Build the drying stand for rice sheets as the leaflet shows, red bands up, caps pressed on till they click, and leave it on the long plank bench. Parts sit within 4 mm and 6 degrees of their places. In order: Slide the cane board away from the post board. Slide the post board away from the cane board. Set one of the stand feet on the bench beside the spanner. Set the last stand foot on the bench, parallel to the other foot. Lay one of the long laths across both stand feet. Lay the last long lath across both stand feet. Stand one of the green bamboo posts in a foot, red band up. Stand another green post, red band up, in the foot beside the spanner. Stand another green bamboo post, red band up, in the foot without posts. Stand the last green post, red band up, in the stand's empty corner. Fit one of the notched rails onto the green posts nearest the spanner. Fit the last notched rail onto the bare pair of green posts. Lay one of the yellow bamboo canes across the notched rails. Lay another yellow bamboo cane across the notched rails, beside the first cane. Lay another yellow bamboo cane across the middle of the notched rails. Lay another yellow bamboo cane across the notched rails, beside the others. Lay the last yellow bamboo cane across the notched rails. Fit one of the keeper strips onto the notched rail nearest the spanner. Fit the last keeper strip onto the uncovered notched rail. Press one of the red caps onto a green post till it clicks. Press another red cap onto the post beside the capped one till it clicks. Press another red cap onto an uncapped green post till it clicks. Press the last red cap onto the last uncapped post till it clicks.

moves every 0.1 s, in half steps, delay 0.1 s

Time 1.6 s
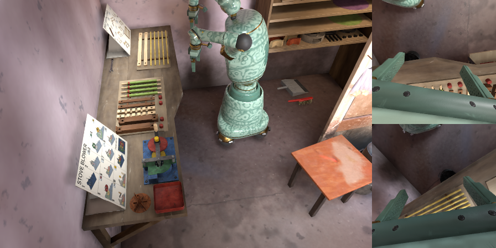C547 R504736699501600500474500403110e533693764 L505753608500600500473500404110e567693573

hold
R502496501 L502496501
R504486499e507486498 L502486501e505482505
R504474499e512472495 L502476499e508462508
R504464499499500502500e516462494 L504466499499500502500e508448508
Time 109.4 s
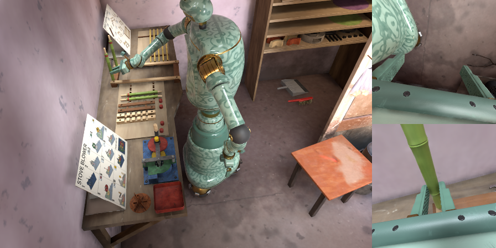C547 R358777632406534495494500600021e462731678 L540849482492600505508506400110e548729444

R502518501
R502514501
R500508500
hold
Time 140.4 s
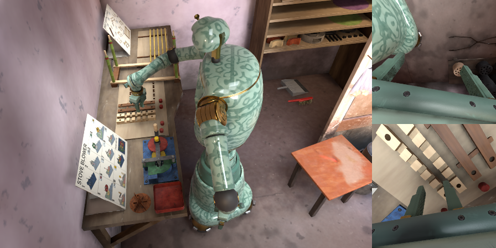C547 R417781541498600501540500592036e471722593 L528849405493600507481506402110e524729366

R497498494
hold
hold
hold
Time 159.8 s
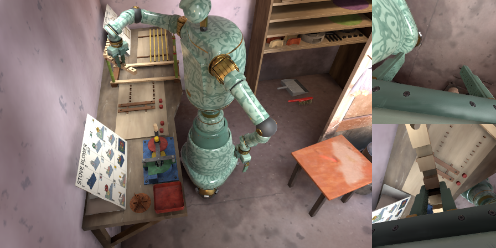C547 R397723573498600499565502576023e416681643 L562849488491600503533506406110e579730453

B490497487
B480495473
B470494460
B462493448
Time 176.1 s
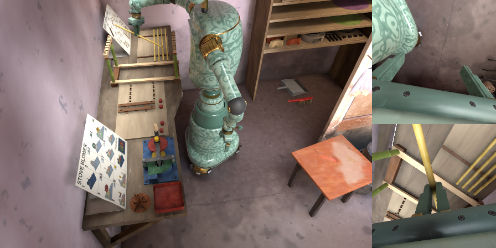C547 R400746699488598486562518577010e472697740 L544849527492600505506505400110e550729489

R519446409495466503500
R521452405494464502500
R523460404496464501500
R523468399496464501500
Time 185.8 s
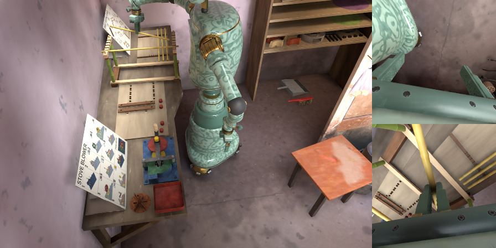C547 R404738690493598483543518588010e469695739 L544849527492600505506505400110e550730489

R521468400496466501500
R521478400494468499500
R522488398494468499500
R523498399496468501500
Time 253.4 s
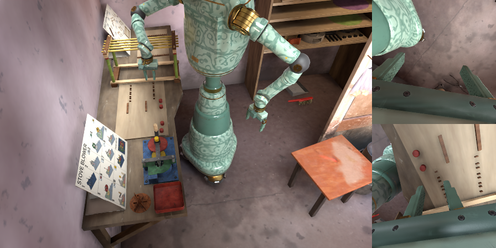C547 R435758582500600499400500506038e418684651 L586808530491600500555505417110e623689515

R533586499500532500500
R531584497500530500500
R530578497500528500500
R523560497500522500500
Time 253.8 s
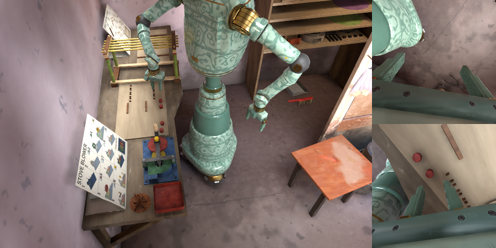C547 R442778581500600500404500529038e425695647 L586808530491600500555505417110e623689515

R516542500500516500500
R508522500
hold
hold
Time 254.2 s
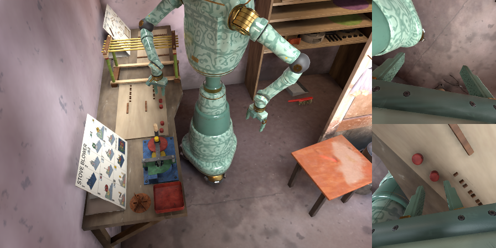C547 R445786581500600500408500538038e429701645 L586808530491600500555505417110e623689515

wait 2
R500522502498500500506
R498544501
R498550501
R500546500
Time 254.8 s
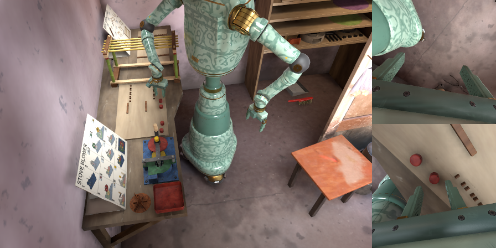C547 R445791581500600500408500538044e430703645 L586808530491600500555505417110e623689515

R500540500
R500534500
R500518500
R500504500
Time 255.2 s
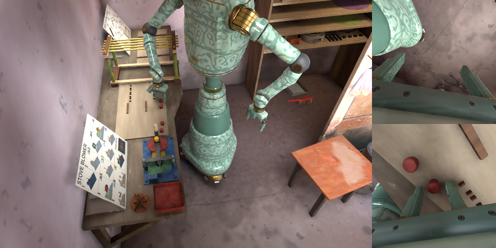C547 R445800581500600500408500538044e434706642 L586808530491600500555505417110e623689515

hold
hold
R500500500500500500460
R500500500500500500460
R500498500500500500462
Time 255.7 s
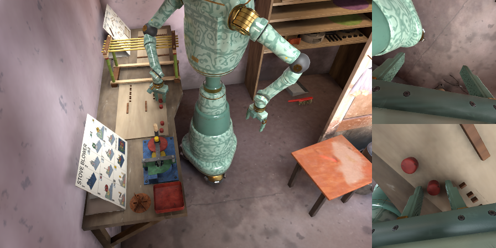C547 R445801581500600500408500538039e434706642 L586808530491600500555505417110e623689515

hold
hold
hold
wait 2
R502476500
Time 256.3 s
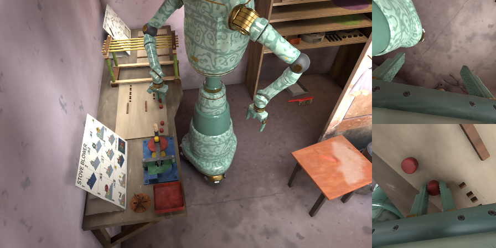C547 R445800581500600500408500538023e434706642 L586808530491600500555505417110e623689515

R502446500500502500500
R505422505500508502500
R512406509501514504500
R516396510503520507500
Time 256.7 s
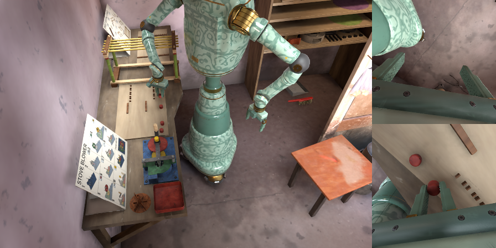C547 R446787582499600499409499542023e430703646 L586808530491600500555505417110e623689515

R520394511502526509500
R524394514502530509500
R525396516502532509500
R525400514502530511500
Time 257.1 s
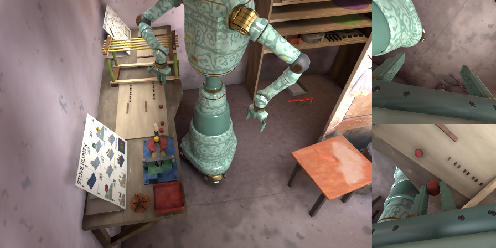C547 R450763584492600500420494560023e425695649 L586808530491600500555505417110e623689515

R524408514504526511500
R520428513502520509500
R514450509503514505500
R507474506
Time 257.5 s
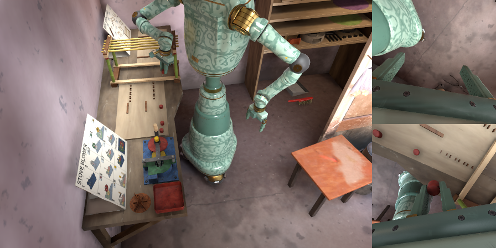C547 R455745587485599502432488573023e420689645 L586808530491600500555505417110e623689515

R501492502502502500500
hold
hold
R498500500
R493500496500508500500
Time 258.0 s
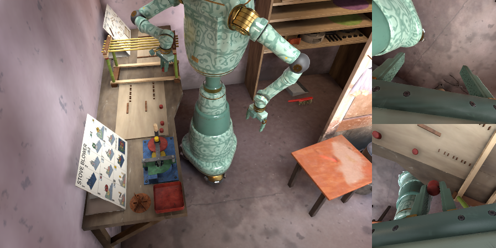C547 R455743588485599503434487574023e419686643 L586808530491600500555505417110e623689515

R479498491500520500500e501502502
R464496486500532500500e501502506
R449496482498546500500e498498508
R431494480498560500500e498496510
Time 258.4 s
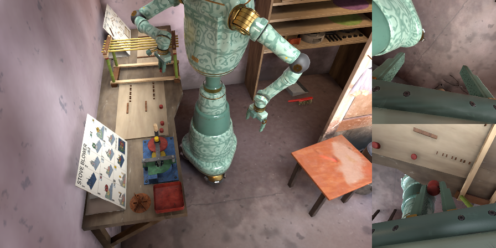C547 R451743586486599506445487583023e419686643 L586808530491600500555505417110e623689515

R416490483499572498500e500496510
R401488485499584498500e499496514
R386484494496594499500e498496516
R373480508496608501500e499496520
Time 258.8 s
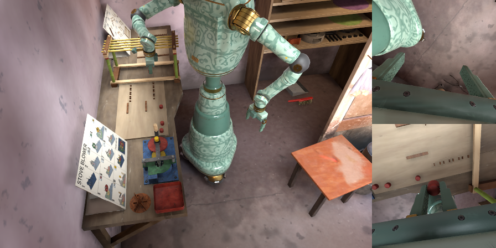C547 R433741582492599511497488599023e419685646 L586808530491600500555505417110e623689515

R361476525496620501500e500496525
R347470547496632501500e500494529
R342468572495644503500e501494531
R346466598497650505500e504494536
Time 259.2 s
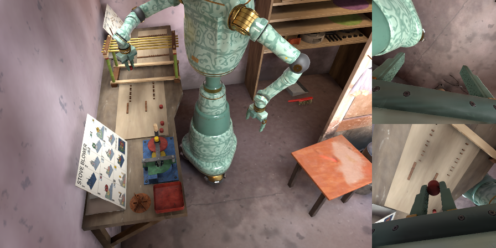C547 R402736587504599511577490563023e419684651 L586808530491600500555505417110e623689515

R357466619497652505500e506494538
R372470637498650508500e505494540
R394474648502646509500e507494541
R415476655503642507500e508494543
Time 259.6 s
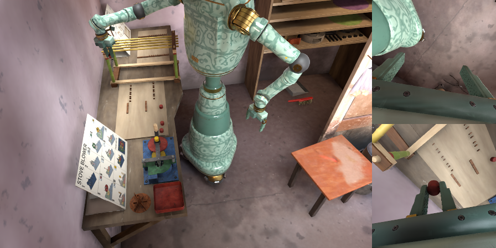C547 R370729612508600500589493454023e420683659 L586808530491600500555505417110e623689515

R435480655503634505500e510492543
R453486651505624505500e511492542
R469488641507614504500e512492538
R485492628507604504500e512494538
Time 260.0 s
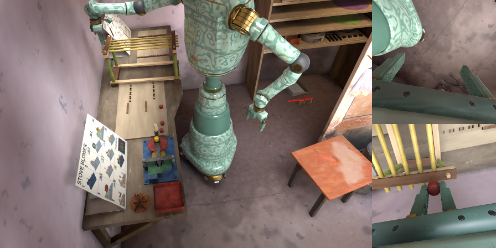C547 R355725645503600496506496400023e422681668 L586808530491600500555505417110e623689515

R495496612506590501500e515496532
R503498595504578501500e512496527
R507498576506564501500e513498525
R507498559506552501500e510498521
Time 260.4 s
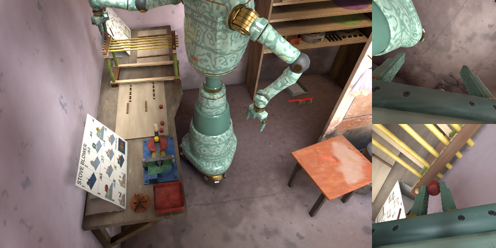C547 R353724670501600498439499421023e424680675 L586808530491600500555505417110e623689515

R506500545502538500500e507500514
R505500530502524500500
R505500515502512499500
hold
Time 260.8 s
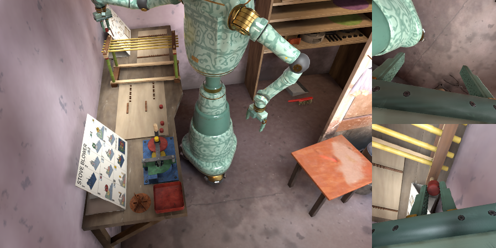C547 R355724681500600500418500443023e426680679 L586808530491600500555505417110e623689515

hold
R500500498500500500500
hold
R500502500
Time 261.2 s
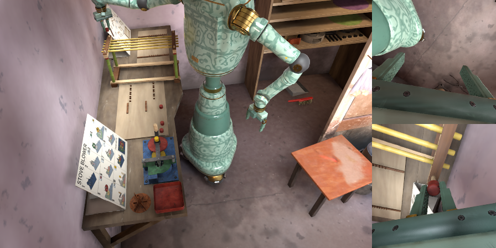C547 R355724681501600501417501445023e426679679 L586808530491600500555505417110e623689515

R500508500
R500514500
R500516500
R500516500
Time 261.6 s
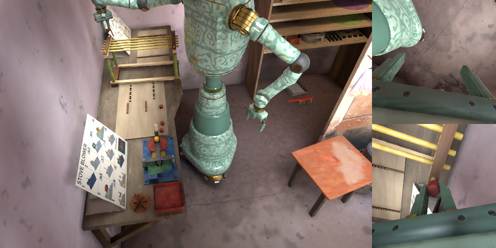C547 R355726681501600501417501445023e426680678 L586808530491600500555505417110e623689515

R500518502
R500518502
R500516500
R502516500
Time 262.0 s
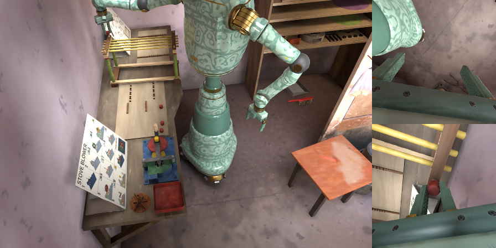C547 R355730681501600501417501445023e426681678 L586808530491600500555505417110e623689515

R502518500
R500516500
R500508500
R500502500
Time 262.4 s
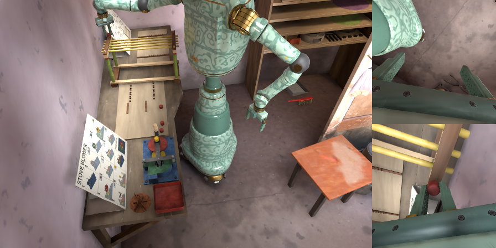C547 R355734681501600501417501445023e427682677 L586808530491600500555505417110e623689515

hold
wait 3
R499498498
hold
hold
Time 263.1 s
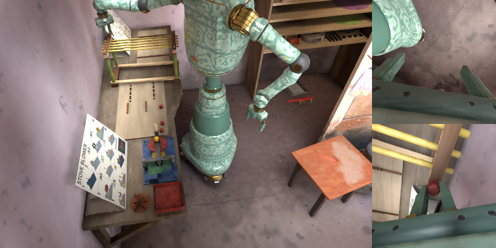C547 R355734681501600501417501445023e427682677 L586808530491600500555505417110e623689515

R502504500
R502510500
R500512500
R500514500
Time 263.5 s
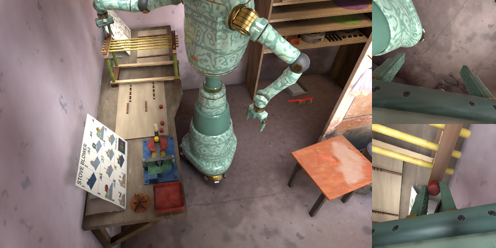C547 R355735681501600501417501445023e427682677 L586808530491600500555505417110e623689515

R500520500
R500524500
R500524500
hold
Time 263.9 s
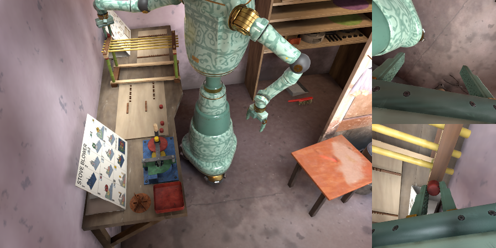C547 R355735681500600501417500445023e426682677 L586808529490600500555505417110e623689515

R500518500
R500512500
R500506500
R500500500
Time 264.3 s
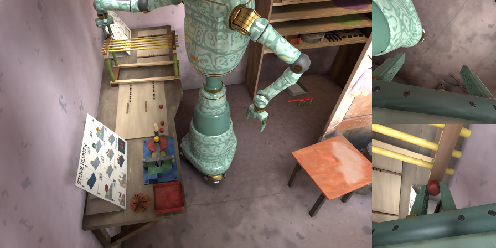C547 R355735681500600501417501445023e427682677 L586808530491600500555505417110e623689515

R502494500
R502490500
R500490500
R500494500
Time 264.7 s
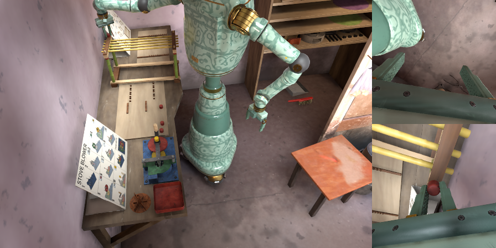C547 R355735681500600501417501445023e427682677 L586808530491600500555505417110e623689515

hold
hold
R502502500
R502504500
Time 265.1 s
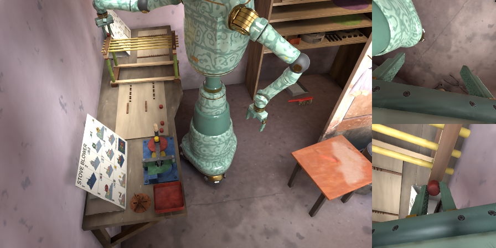C547 R355734681500600501417501445023e427682677 L586808530491600500555505417110e623689515

R500506500
R500506500
hold
hold
R500502500500500500515
